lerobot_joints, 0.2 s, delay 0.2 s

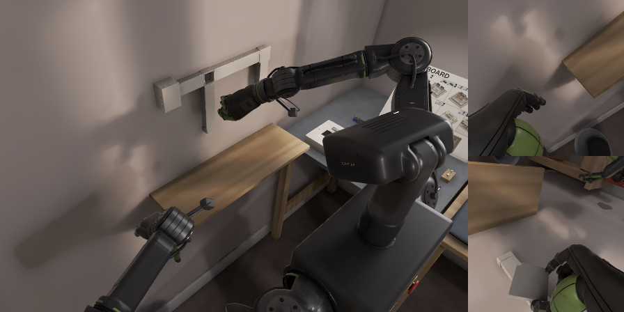R joints 144 34 -139 106 91 -21 -54, 593 -142 1179, 92 -16 -36, -2 89 -46, 27, tips 15 19 125, 16 76 125, 6 45 63, -10 43 56, -22 42 51. L joints 91 67 -88 134 -122 78 -110, 420 228 997, 0 0 -100, -100 0 0, 96, tips 15 12 123, 21 -106 124, 4 -106 125, -13 -107 122, -28 -104 102. Torso joints 422. Base. Camera -69 434 1769, 54 -50 -68, -67 -74 1
{"right_j1.pos": 144.4, "right_j2.pos": 34.1, "right_j3.pos": -139.3, "right_j4.pos": 105.6, "right_j5.pos": 90.7, "right_j6.pos": -20.8, "right_j7.pos": -54.0, "right_grip.pos": 28, "right_thumb_x.pos": 15.3, "right_thumb_y.pos": 18.7, "right_thumb_z.pos": 124.6, "right_index_x.pos": 15.6, "right_index_y.pos": 76.1, "right_index_z.pos": 125.4, "right_middle_x.pos": 6.3, "right_middle_y.pos": 44.5, "right_middle_z.pos": 62.6, "right_ring_x.pos": -10.1, "right_ring_y.pos": 42.8, "right_ring_z.pos": 55.8, "right_little_x.pos": -21.8, "right_little_y.pos": 41.5, "right_little_z.pos": 51.3, "left_j1.pos": 90.9, "left_j2.pos": 67.2, "left_j3.pos": -88.1, "left_j4.pos": 134.2, "left_j5.pos": -122.3, "left_j6.pos": 77.9, "left_j7.pos": -109.7, "left_grip.pos": 100, "left_thumb_x.pos": 15.1, "left_thumb_y.pos": 12.0, "left_thumb_z.pos": 123.1, "left_index_x.pos": 21.1, "left_index_y.pos": -105.6, "left_index_z.pos": 124.2, "left_middle_x.pos": 3.9, "left_middle_y.pos": -106.2, "left_middle_z.pos": 125.3, "left_ring_x.pos": -12.6, "left_ring_y.pos": -106.9, "left_ring_z.pos": 121.5, "left_little_x.pos": -28.1, "left_little_y.pos": -104.4, "left_little_z.pos": 102.2, "t1.pos": 422.5, "forward.pos": 0.0, "left.pos": 0.0, "turn_left.pos": 0.0}

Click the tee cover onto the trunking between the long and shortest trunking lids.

{"right_j1.pos": 139.4, "right_j2.pos": 33.1, "right_j3.pos": -127.5, "right_j4.pos": 102.7, "right_j5.pos": 87.5, "right_j6.pos": -37.7, "right_j7.pos": -66.4, "right_grip.pos": 12, "right_thumb_x.pos": 16.4, "right_thumb_y.pos": 39.5, "right_thumb_z.pos": 120.5, "right_index_x.pos": 17.1, "right_index_y.pos": 56.0, "right_index_z.pos": 121.2, "right_middle_x.pos": 6.3, "right_middle_y.pos": 44.6, "right_middle_z.pos": 62.6, "right_ring_x.pos": -10.3, "right_ring_y.pos": 43.0, "right_ring_z.pos": 55.4, "right_little_x.pos": -21.3, "right_little_y.pos": 41.0, "right_little_z.pos": 51.8, "left_j1.pos": 90.9, "left_j2.pos": 67.2, "left_j3.pos": -88.1, "left_j4.pos": 134.3, "left_j5.pos": -122.4, "left_j6.pos": 77.9, "left_j7.pos": -109.6, "left_grip.pos": 100, "left_thumb_x.pos": 15.1, "left_thumb_y.pos": 12.0, "left_thumb_z.pos": 123.1, "left_index_x.pos": 21.1, "left_index_y.pos": -105.6, "left_index_z.pos": 124.2, "left_middle_x.pos": 3.9, "left_middle_y.pos": -106.2, "left_middle_z.pos": 125.3, "left_ring_x.pos": -12.6, "left_ring_y.pos": -106.9, "left_ring_z.pos": 121.5, "left_little_x.pos": -28.1, "left_little_y.pos": -104.4, "left_little_z.pos": 102.2, "t1.pos": 423.0, "forward.pos": 0.0, "left.pos": -0.1, "turn_left.pos": 0.0}
